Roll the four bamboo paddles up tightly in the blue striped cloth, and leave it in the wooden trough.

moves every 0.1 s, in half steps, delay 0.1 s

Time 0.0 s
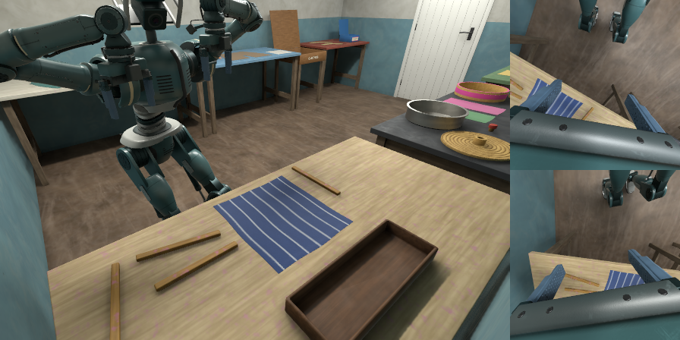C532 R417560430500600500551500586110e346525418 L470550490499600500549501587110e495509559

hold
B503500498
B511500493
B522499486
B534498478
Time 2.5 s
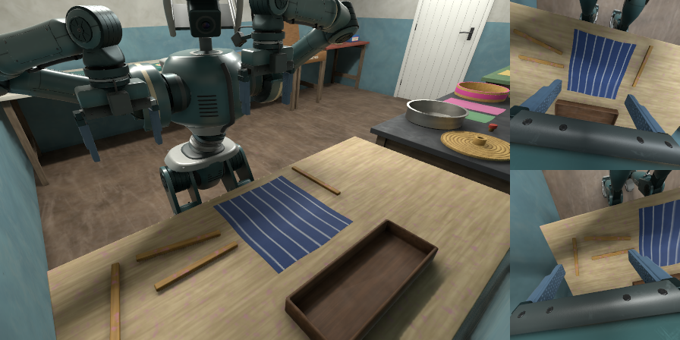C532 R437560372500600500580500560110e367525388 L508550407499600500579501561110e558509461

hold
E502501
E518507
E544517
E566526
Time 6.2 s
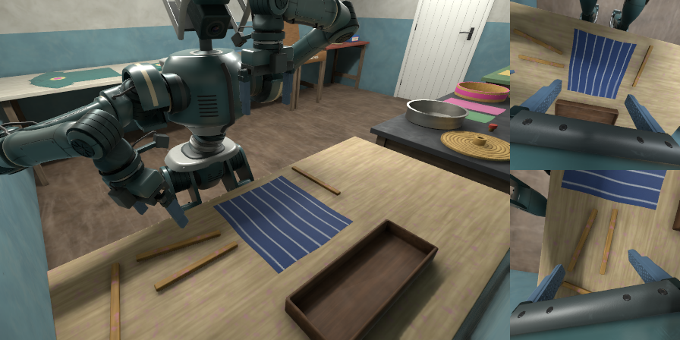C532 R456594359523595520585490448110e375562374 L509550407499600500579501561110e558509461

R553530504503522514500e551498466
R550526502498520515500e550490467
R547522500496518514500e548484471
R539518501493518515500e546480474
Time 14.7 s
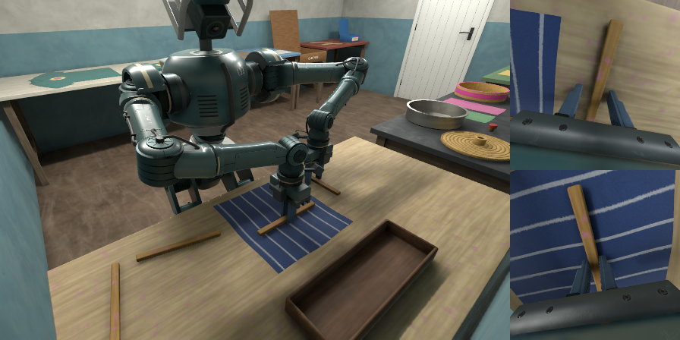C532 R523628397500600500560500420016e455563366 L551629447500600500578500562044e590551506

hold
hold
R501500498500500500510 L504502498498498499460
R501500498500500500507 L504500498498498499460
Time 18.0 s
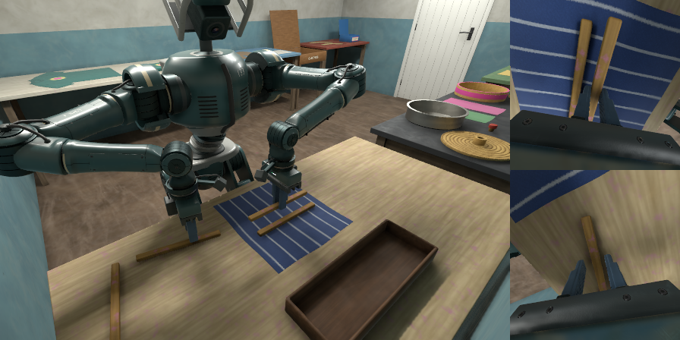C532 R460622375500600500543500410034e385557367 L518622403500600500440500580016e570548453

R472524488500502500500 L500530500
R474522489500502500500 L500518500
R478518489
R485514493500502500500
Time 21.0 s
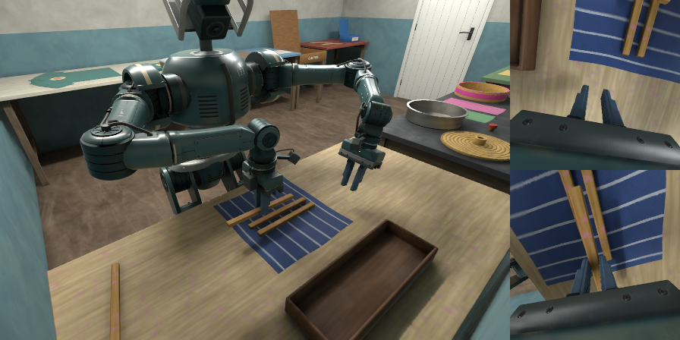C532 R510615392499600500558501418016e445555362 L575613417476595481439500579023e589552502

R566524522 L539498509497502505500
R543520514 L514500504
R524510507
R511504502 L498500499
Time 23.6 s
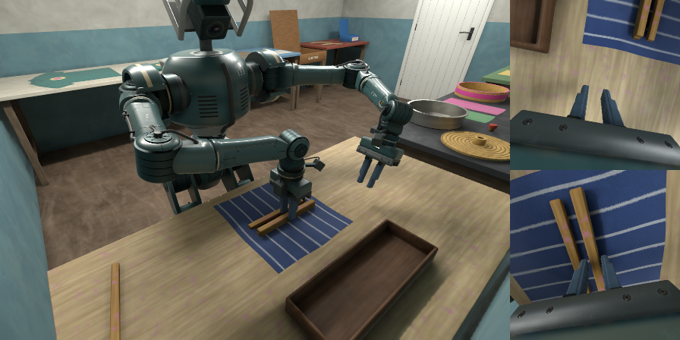C532 R523622396500600500561500421023e454559365 L582613418472594480440500580023e590553503

R443472467500478500500
R414486453500466500500
R394498440500458500500
R385504435500454500500
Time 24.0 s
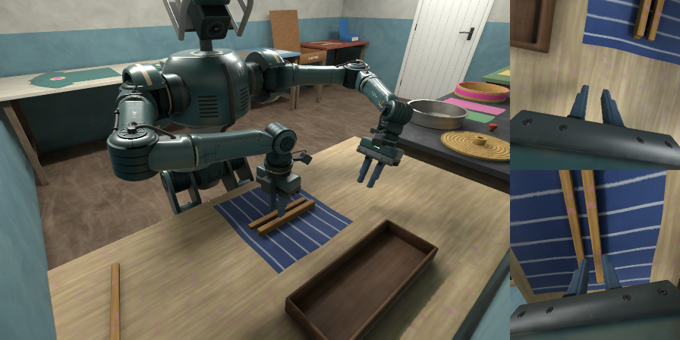C532 R512617390501600500572500430023e443556361 L583613418472594480440500580023e590553503

R382508433499454502500
R382508433499454502500
R382508433499454502500e369492512
R383506434500454500500e373492524
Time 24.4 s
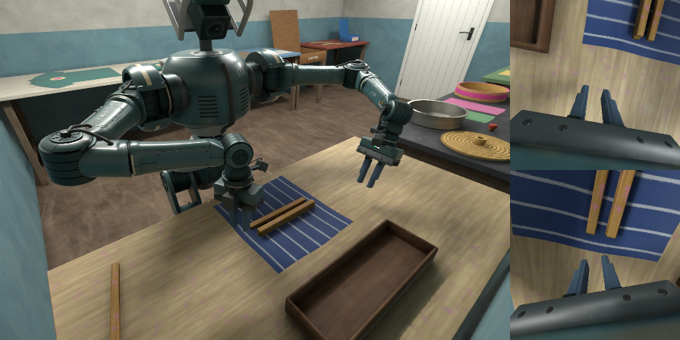C532 R488618377500600500590499457023e415556358 L582613418472594480440500580023e590553503

R387504436500454500500e377492533
R387506436499454502500
R389504437499456502500
R390504435499456502500
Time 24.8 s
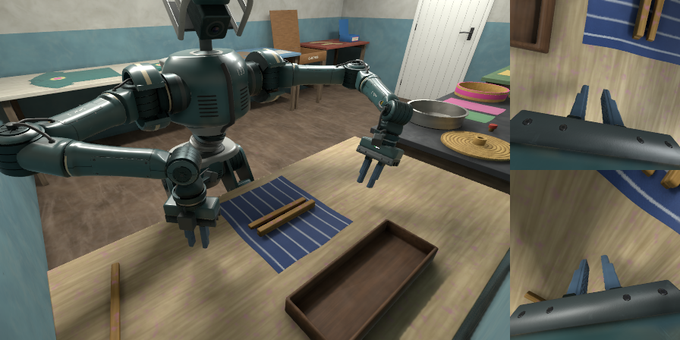C532 R464619363500600500599500488023e389555365 L582613418472594480440500580023e590553503

R390504435500456500500
R391504436500456500500
R394504440499458502500
R402504445497460501500
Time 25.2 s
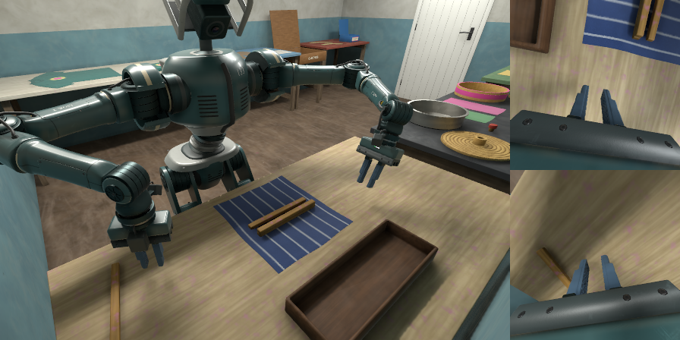C532 R441620350501600501598499519023e371555376 L582613418472594480440500580023e590553503

R425502457497468501500
R450502470499480502500
R476500485499490502500
R493500496500496500500
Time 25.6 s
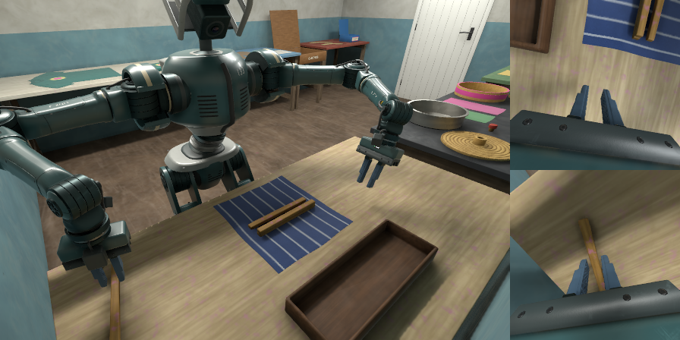C532 R425621341500600500592500540023e364554383 L582613418472594480440500580023e590553503

hold
hold
R510506487499502502511
R519514476
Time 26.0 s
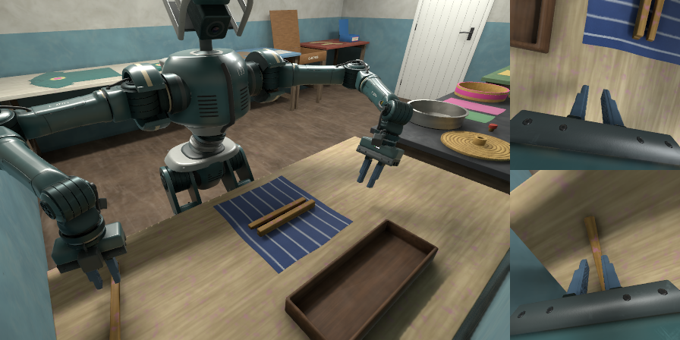C532 R424621340500600500591500542023e363554383 L582613418472594480440500580023e590553503

R522524471500504500500
R518530471
R511528478
R507522485
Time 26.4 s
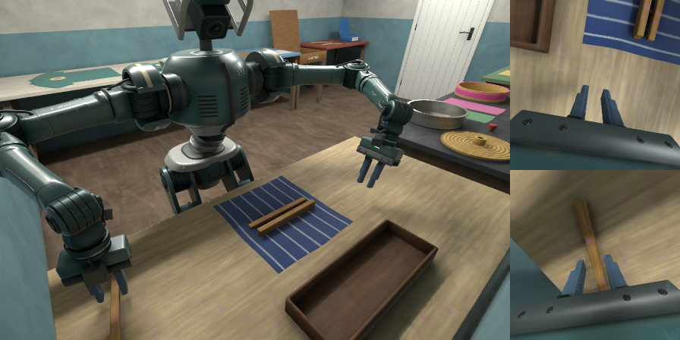C532 R429626334500600500592500540034e369556378 L582613418472594480440500580023e590553503

R504512493
hold
hold
hold
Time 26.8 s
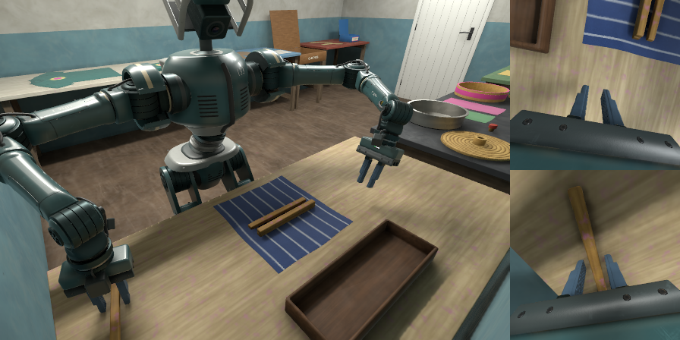C532 R429628333500600500592500540034e370556377 L582613418472594480440500580023e590553503

R500500500500500500466
hold
hold
hold
hold
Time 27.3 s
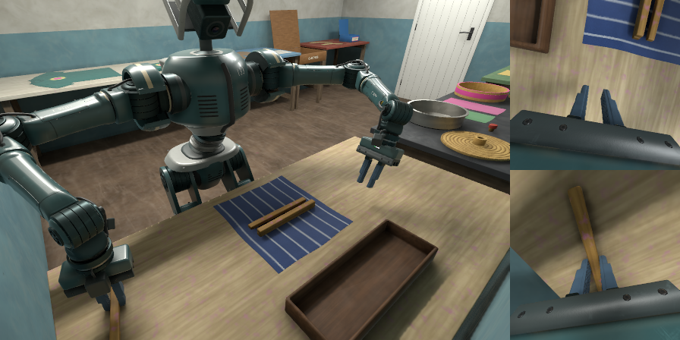C532 R429628333500600500592500540016e370556377 L582613418472594480440500580023e590553503

hold
R500494500
R500484500
R507470504500502500500
R519454514500508500500
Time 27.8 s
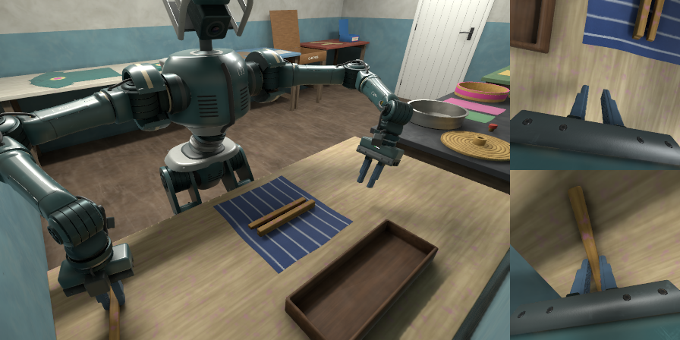C532 R429627333500600500592500540016e370556377 L582613418472594480440500580023e590553503

R541446529500516500500
R561448549502526501500e518488483
R582462566502536501500e534488471
R599478576502544501500e546492463
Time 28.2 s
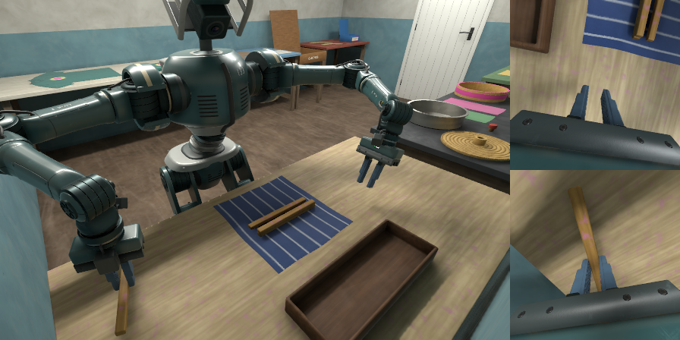C532 R437617339500600500596500530016e371554376 L582613418472594480440500580023e590553503

R608492584503550499500e562498456
R612498589501552498500e576498452
R611500591501552498500e591498455
R610500588500552500500e603498457
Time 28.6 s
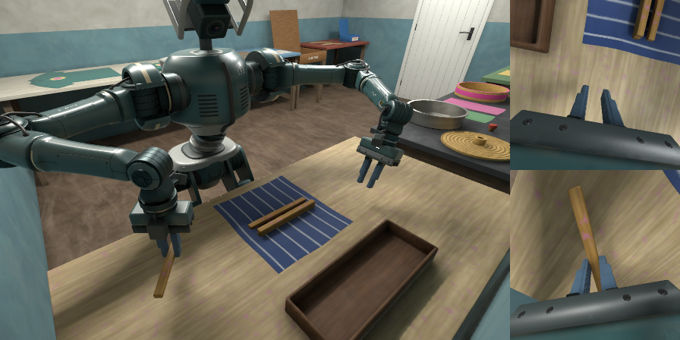C532 R458614356499600500600501496016e384553367 L582613418472594480440500580023e590552503

R611500586503552499500e617498461
R612500589503552499500
R612500589501554498500
R612500589500554500500
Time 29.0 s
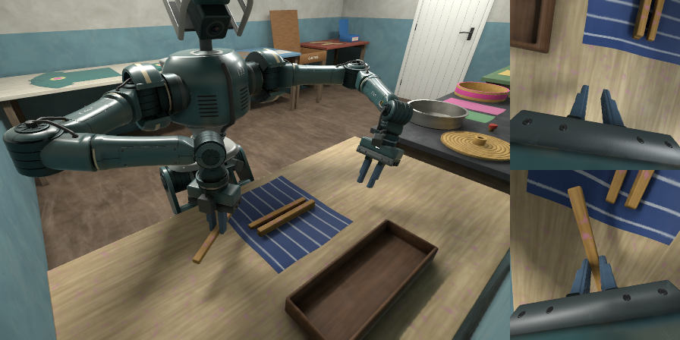C532 R481614374499600500592501461016e408553359 L582613418472594480440500580023e590553503

R610502585500550500500
R605506582500546500500e632500514
R594512573501540498500
R581520563501530498500
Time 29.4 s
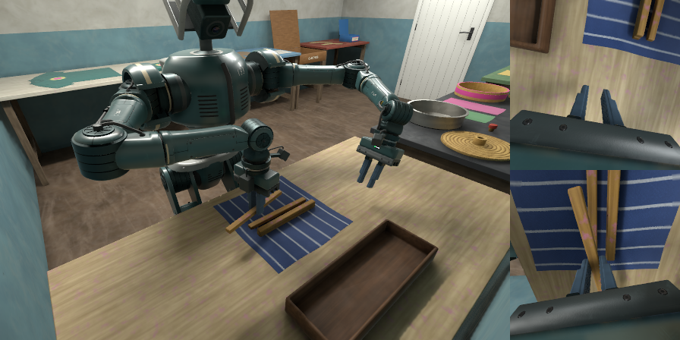C532 R504615392499600500573501431016e436554359 L583613418472594480440500580023e590553503

R561524549501518498500
R541520532500510500500
R523512516500506500500
hold
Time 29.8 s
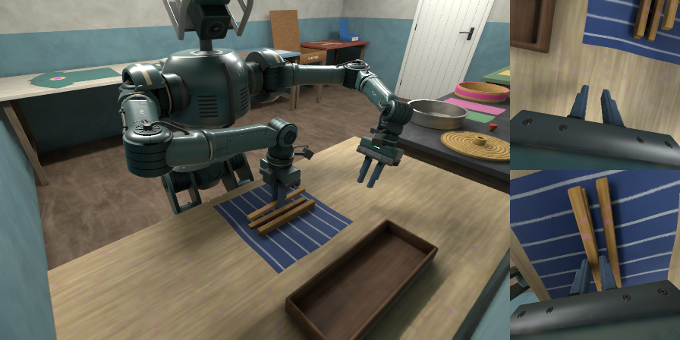C532 R517619403499600500561501421016e453556365 L583613418472594480440500580023e590553503

R502500501
hold
hold
R500508500
